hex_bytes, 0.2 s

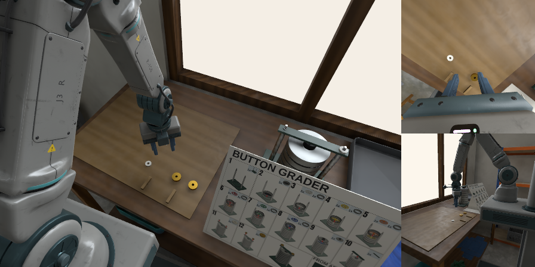R -108 631 440, 0 100 0, 96 0 29, 45. Base. Camera 753, 1 78 63, 100 -2 0

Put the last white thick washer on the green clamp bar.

8D3640905800800800983800800800
